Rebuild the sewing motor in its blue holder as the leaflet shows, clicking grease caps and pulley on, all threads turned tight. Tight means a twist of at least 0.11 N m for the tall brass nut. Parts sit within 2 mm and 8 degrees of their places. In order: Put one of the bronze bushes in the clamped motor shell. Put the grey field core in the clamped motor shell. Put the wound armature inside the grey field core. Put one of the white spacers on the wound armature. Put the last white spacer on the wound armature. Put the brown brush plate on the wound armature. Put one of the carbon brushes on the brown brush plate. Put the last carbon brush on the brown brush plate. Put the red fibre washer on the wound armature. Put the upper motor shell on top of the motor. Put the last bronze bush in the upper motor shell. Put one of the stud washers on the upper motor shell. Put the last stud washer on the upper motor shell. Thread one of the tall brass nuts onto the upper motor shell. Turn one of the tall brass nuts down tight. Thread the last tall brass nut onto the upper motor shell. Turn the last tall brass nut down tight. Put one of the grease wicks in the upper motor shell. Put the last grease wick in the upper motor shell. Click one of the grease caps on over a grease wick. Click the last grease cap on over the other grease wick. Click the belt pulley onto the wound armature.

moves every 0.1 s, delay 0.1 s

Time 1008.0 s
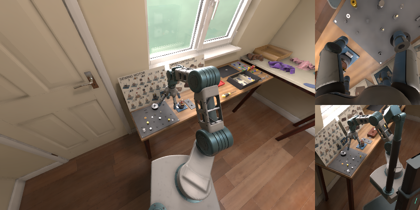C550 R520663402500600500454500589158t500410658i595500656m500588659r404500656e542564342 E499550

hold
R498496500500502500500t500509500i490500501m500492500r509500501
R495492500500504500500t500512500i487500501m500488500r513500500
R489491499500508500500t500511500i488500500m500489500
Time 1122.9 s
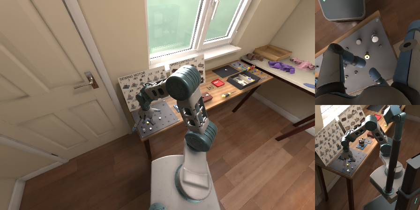C550 R476671358500600500433500574018t500482627i624500638m500519628r376500638e517556325 E499550

R501516499
R501520499
R501519500500500501500
R500515500
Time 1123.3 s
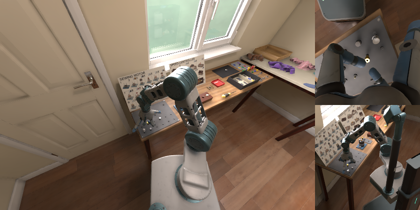C550 R476676358500600500433500574018t500482627i624500638m500519628r376500638e515558327 E499550

R500510500
R500505499
hold
hold
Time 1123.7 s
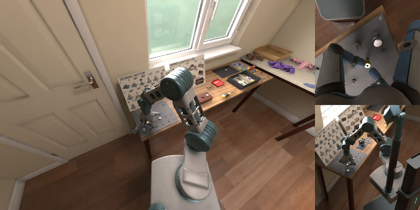C550 R476681358500600500433499574018t500482627i624500638m500519628r376500638e513560329 E499550

hold
Rt500505500m500495500
hold
Rt500505500m500495500
Rt500505500m500495500
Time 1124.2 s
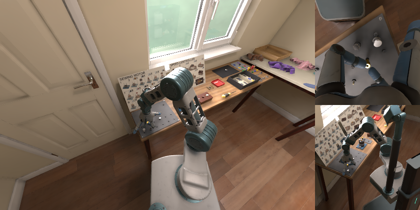C550 R476681357499600500433499574010t500486627i624500638m500515628r376500638e513560329 E499550

Rt500505500m500495500
Rt500501500m500499500
Rt500501497i499500501m500496496r501500501
Rt500503495i496500504m500493492r504500504
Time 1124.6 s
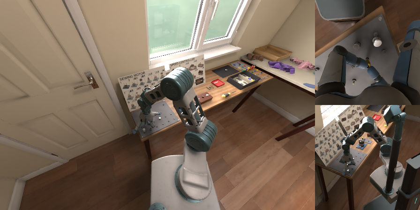C550 R476681358499600501433499574006t500488629i624500638m500513629r376500638e513560329 E499550

Rt500505495i493500506m500492492r507500506
Ri493500506r507500506
R500496500i493500505r507500505
R500488500i493500505r507500505
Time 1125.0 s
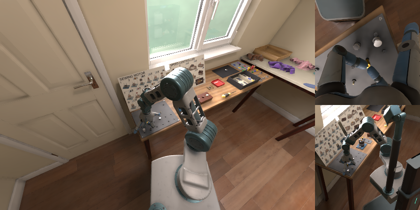C550 R476681357499600500433499574006t500488627i618500643m500512628r382500643e513560329 E499550

R500484500i493500505r507500505
R500486500i493500505r507500505
R500491500i493500505r507500505
R500495500i493500504r507500504
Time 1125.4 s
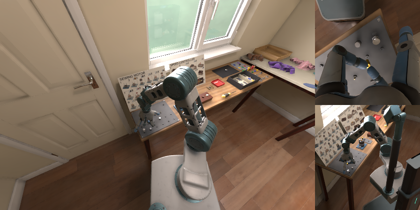C550 R476675358499600501433499574006t500488627i609500650m500512628r391500650e516557327 E499550

hold
hold
Ri497500501r504500502
Ri496500502r504500502
hold
